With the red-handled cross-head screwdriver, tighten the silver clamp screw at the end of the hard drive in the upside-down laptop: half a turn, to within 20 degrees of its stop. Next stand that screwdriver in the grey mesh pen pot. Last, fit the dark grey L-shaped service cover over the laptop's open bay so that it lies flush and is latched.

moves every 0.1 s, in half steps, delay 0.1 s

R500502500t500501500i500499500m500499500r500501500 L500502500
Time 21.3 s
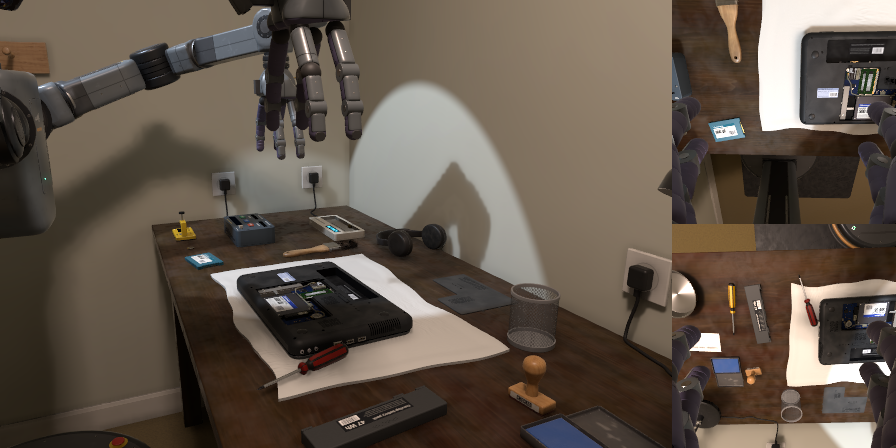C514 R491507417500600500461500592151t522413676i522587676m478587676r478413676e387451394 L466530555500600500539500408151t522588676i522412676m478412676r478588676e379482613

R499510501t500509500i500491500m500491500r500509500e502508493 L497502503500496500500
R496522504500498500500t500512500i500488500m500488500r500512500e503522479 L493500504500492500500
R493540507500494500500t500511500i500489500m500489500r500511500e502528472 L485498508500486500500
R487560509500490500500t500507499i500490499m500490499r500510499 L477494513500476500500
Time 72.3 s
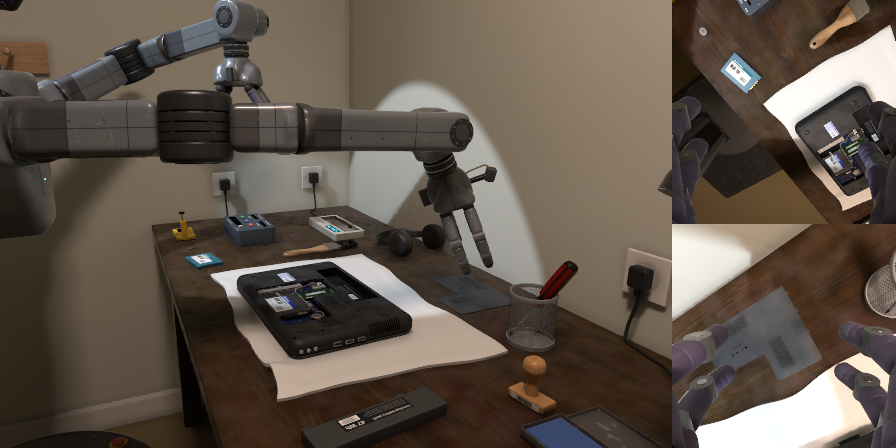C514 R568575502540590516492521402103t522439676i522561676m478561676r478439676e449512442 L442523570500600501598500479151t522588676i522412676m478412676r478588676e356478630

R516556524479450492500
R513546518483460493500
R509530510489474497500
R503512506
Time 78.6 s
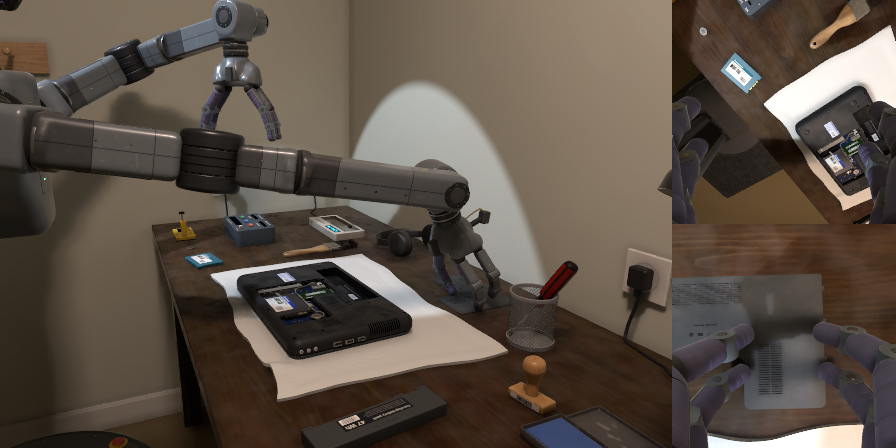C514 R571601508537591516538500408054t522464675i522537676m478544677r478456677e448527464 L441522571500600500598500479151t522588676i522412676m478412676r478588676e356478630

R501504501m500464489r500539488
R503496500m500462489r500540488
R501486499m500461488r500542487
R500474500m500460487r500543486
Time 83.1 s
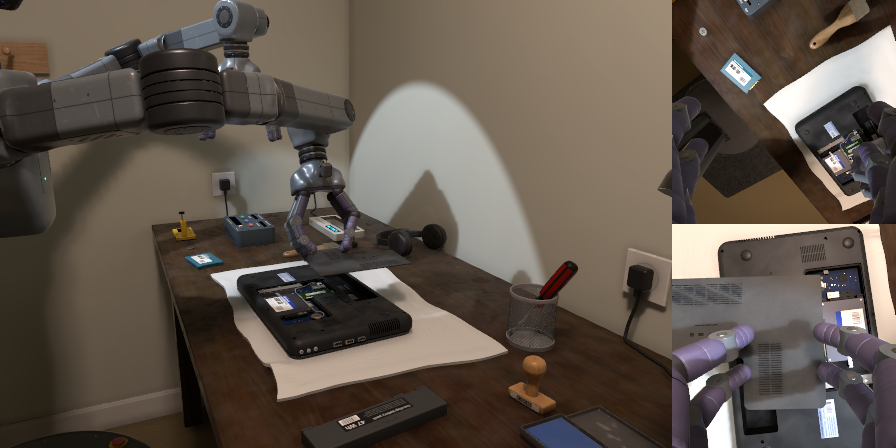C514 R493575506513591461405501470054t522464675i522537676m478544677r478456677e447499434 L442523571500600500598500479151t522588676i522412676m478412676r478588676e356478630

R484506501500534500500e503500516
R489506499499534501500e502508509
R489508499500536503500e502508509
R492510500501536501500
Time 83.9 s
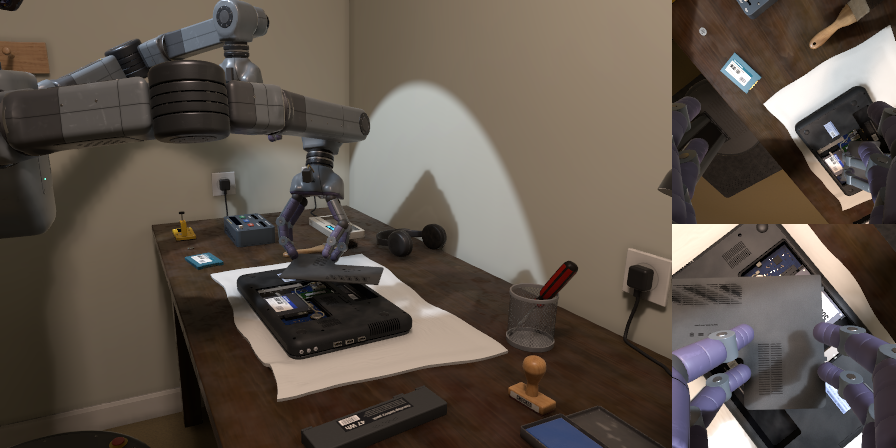C514 R486578506490591460403500524054t522464675i522537676m478544677r478456677e448503437 L442523571500600500598500479151t522588676i522412676m478412676r478588676e356478630

R490508498500536500500
R490508498500534500500
R490510498500534500500
R492512500500536500500
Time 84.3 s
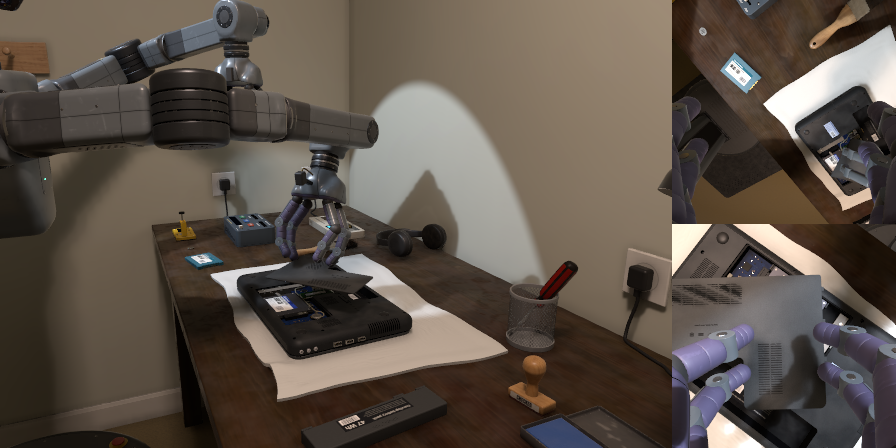C514 R484579506480591464413500550054t522464675i522537676m478544677r478456677e448505437 L442523571500600500598500479151t522588676i522412676m478412676r478588676e356478630

R496514498500536500500
R499518499500534500500
R500520497500534500500
R501520499501536501500
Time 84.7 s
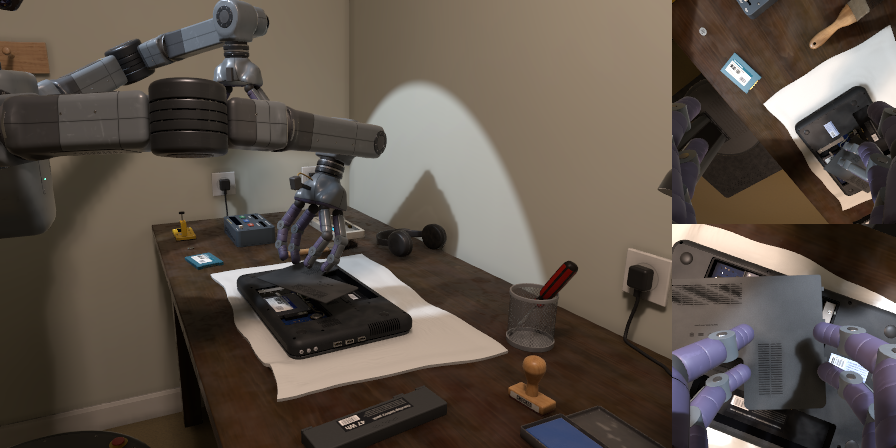C514 R483582506471591471430500571054t522464675i522537676m478544677r478456677e448508435 L442523571500600500598500479151t522588676i522412676m478412676r478588676e356478630

R501520499501534501500
R499520499500530500500
R501516499500524500500
R500512500500516500500
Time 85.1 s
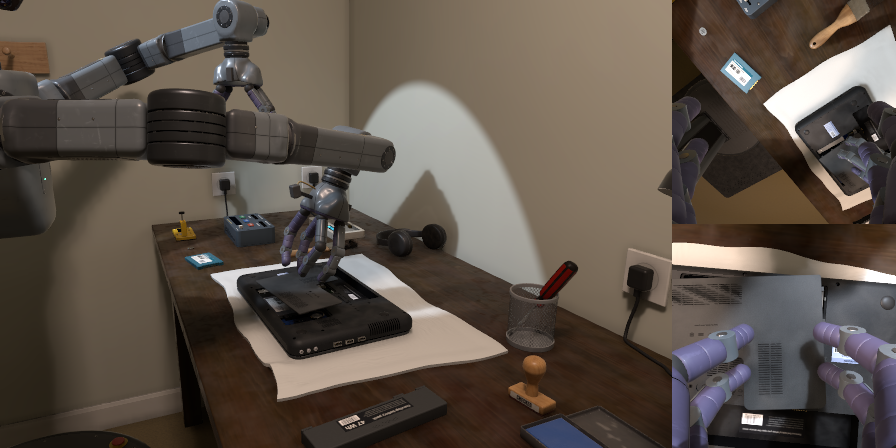C514 R483586506464591479450500587054t522464675i522537676m478544677r478456677e447512432 L442523571500600500598500479151t522588676i522412676m478412676r478588676e356478630

R500508500500510500500
hold
hold
R497506500500500500500
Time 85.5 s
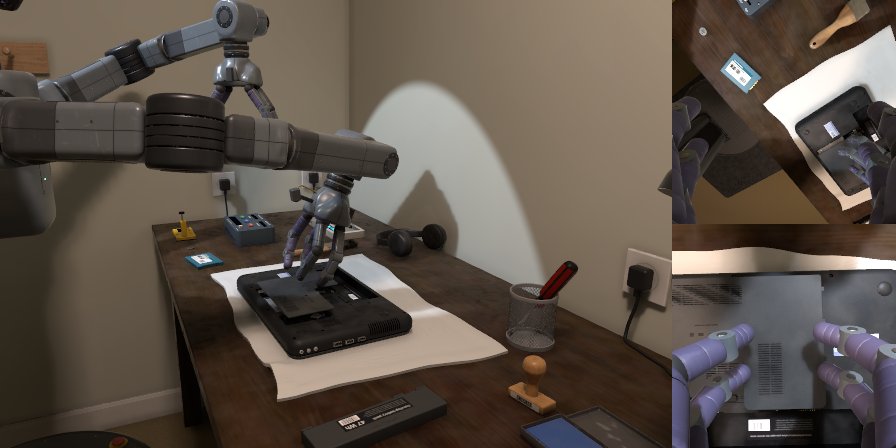C514 R483588506462591483458500591054t522464675i522537676m478544677r478456677e447513431 L442523571500600500598500479151t522588676i522412676m478412676r478588676e356478630

R497510500
R499514499499500501500
R499514499
R497514500
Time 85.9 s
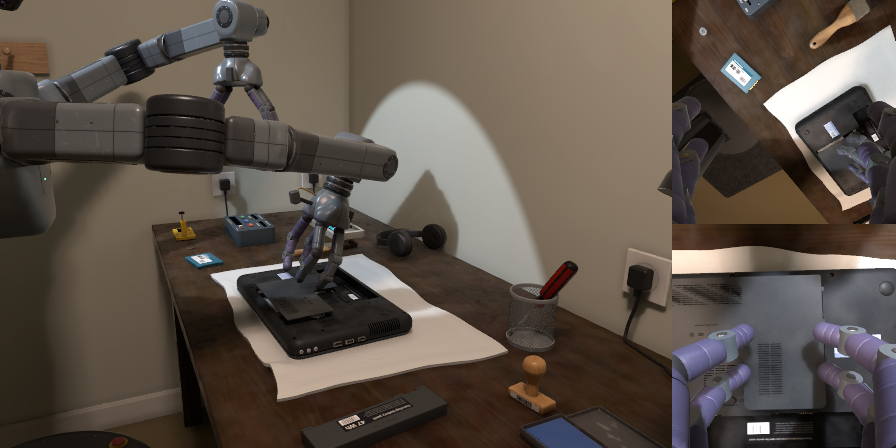C514 R482589506461591482458500591054t522464675i522537676m478544677r478456677e447514431 L442523571500600500598500479151t522588676i522412676m478412676r478588676e356478630

R499510501
R500506500
hold
hold
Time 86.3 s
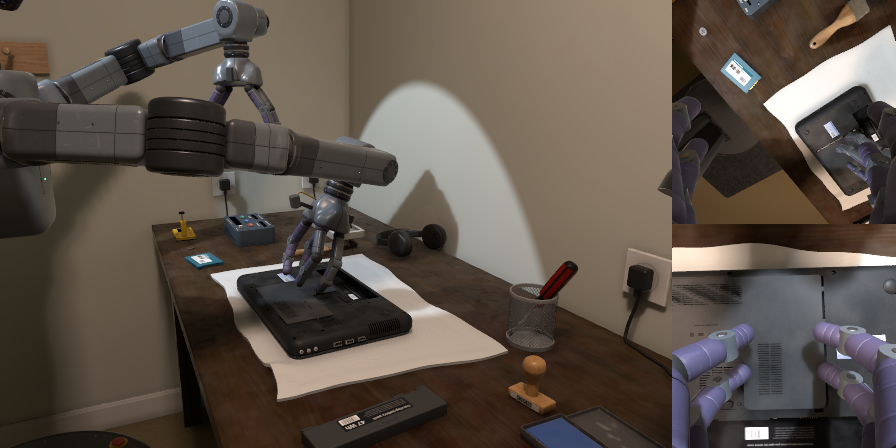C514 R482591506461590482458500591054t522464675i522537676m478544677r478456677e447514432 L442523571500600500598500479151t522588676i522412676m478412676r478588676e356478630

hold
Rm500517500r500483500
Rm500520500r500480500
hold
Rm500518498r500484498
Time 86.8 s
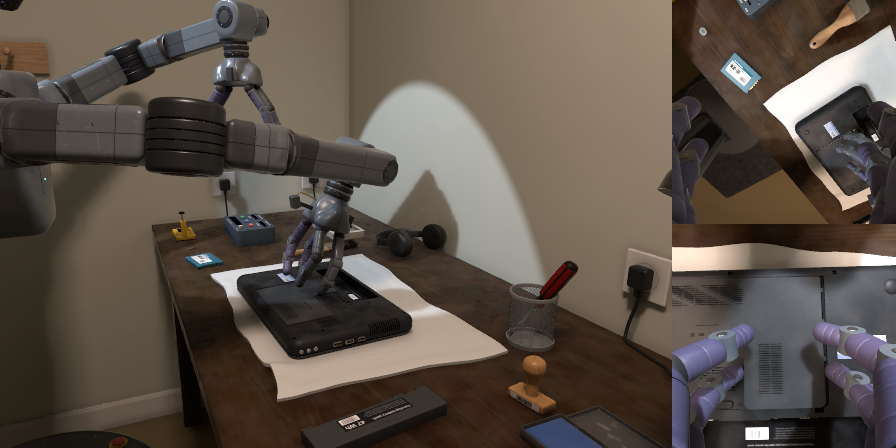C514 R482591506461590482458500591054t522464675i522537676m478557678r478443678e447514432 L442523571500600500598500479151t522588676i522412676m478412676r478588676e356478630

Rm500505499r500496499
Rm500500499r500501499
Rm500496500
Rr500503500
Rm500498500
Rr500501500
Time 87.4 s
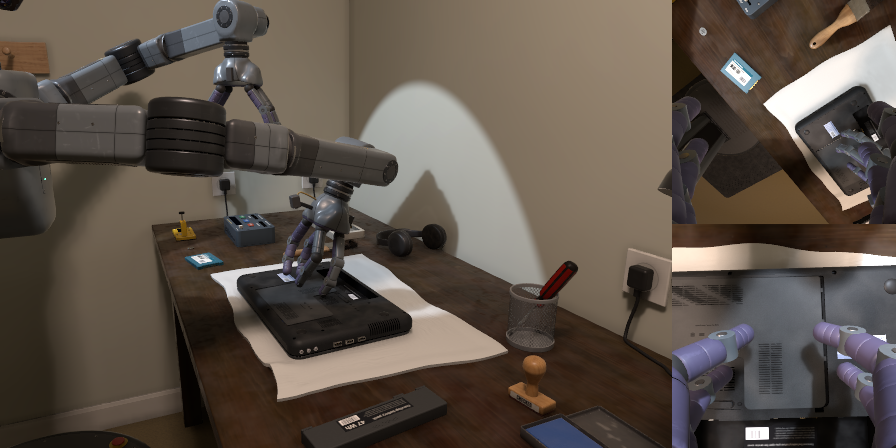C514 R482591506461590482458500591054t522464675i522537676m478563676r478438676e447514432 L442523571500600500598500479151t522588676i522412676m478412676r478588676e356478630

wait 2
R499494499
R496488496
R490486482496502498500
R481488466492502497500
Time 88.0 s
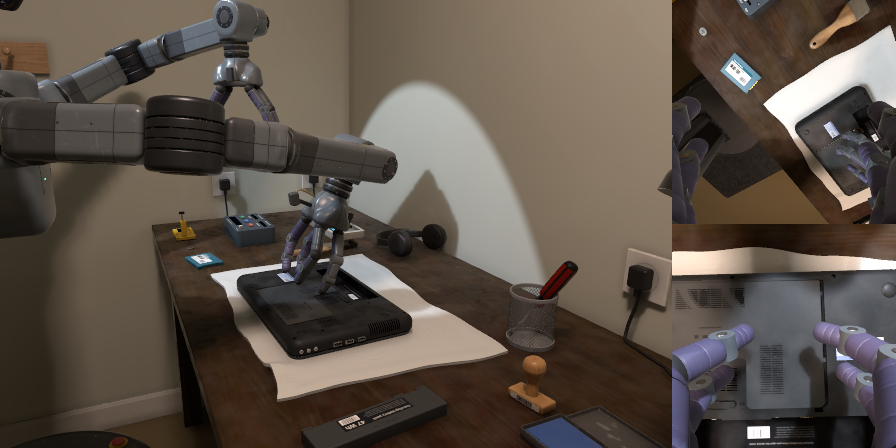C514 R481589505461590482458500591054t522464675i522537676m478562676r478438676e447514431 L442523571500600500598500479151t522588676i522412676m478412676r478588676e356478630

R472492450490500495500
R465496443488500495500e484478452
R470502452489500497500
R479508468493500498500
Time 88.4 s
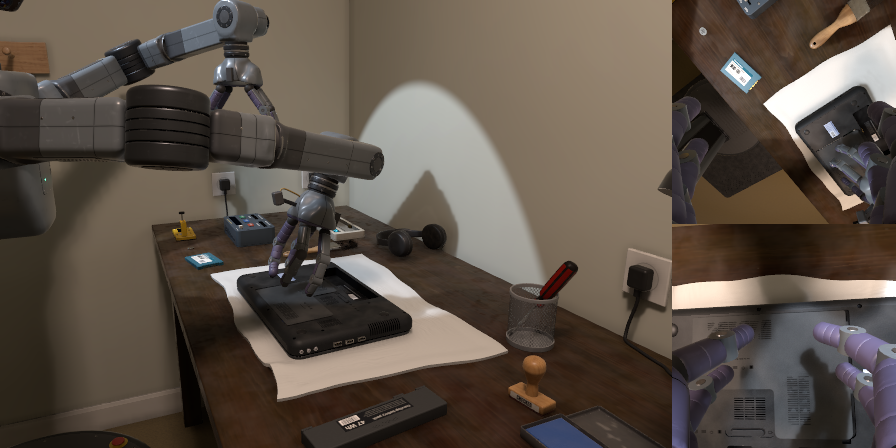C514 R475587494465590475459509591054t522464675i522537676m478562676r478438676e444511422 L442523570500600500598500479151t522588676i522412676m478412676r478588676e356478630

R489514485
R499514496497500500500
R500508500
hold
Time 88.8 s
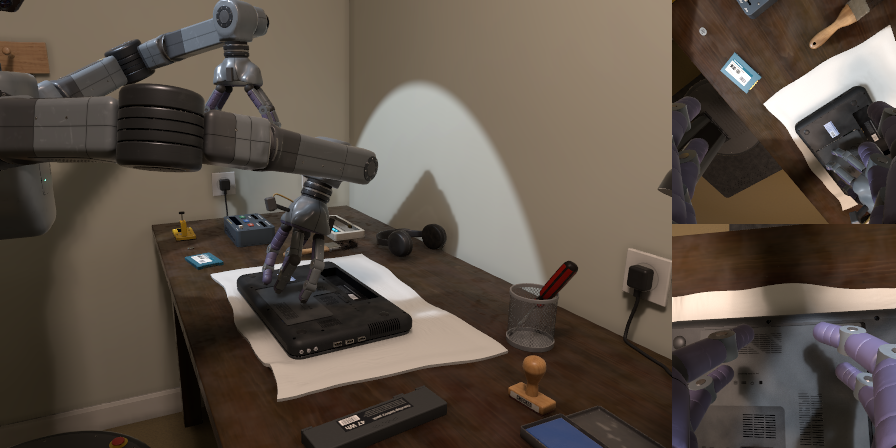C514 R473590491466590472459512590054t522464675i522537676m478562676r478438676e443510419 L442523571500600500598500479151t522588676i522412676m478412676r478588676e356478630

hold
R500504500
R500506500
R500506500
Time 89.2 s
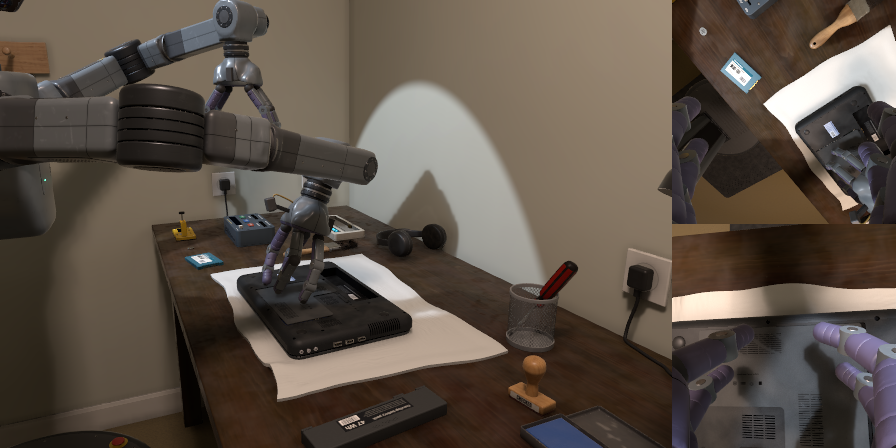C514 R473590491466590473459512590054t522464675i522537676m478562676r478438676e443510419 L442523571500600500598500479151t522588676i522412676m478412676r478588676e356478630

hold
R500508500m500501500
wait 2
R499508499m500502500
R497508497m500503500
hold
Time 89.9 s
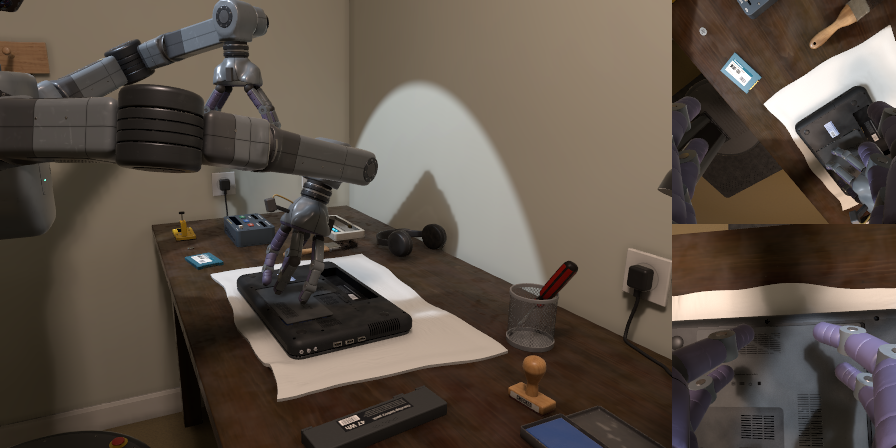C514 R473590491466590473459511590054t522464675i522537676m478562676r478438676e443511419 L441523571500600500598500479151t522588676i522412676m478412676r478588676e356479630

R496508498m500503500
R494508503
R496508504m500502501
R496508504
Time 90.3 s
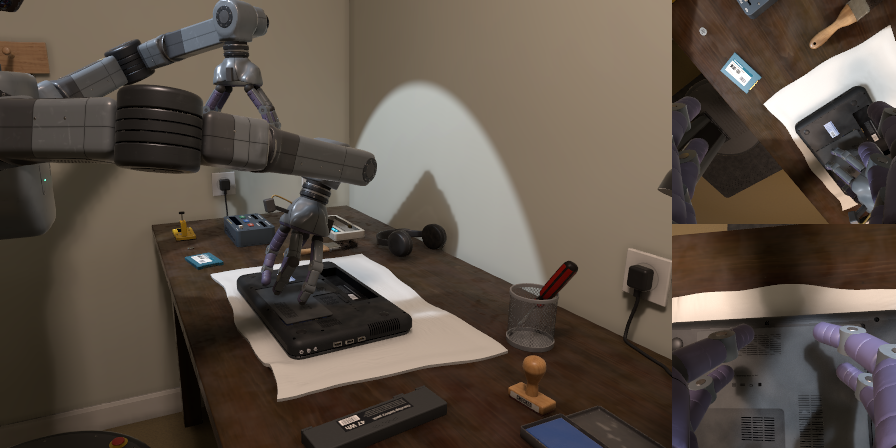C514 R473590491466590474459511591054t522464675i522537676m478563675r478438676e443511418 L441523571500600500598500479151t522588676i522412676m478412676r478588676e356479630

R497508505m500501502
hold
R497510503m500502501
R496510504m500504500
